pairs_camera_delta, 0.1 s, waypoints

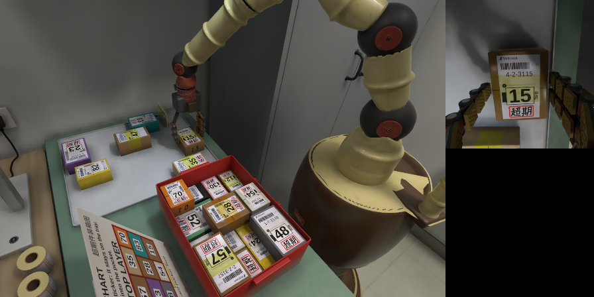R -132 -53 1003, -5 76 65, 85 -31 43, 87. Base. Camera 672, 5 -76 -65

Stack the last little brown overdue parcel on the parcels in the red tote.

position x=+0 y=+0 z=+0 rotation rx=+0.0 ry=+0.0 rz=+0.2 grip=-14 | base forward=+0 left=+0 turn_left=+0.0
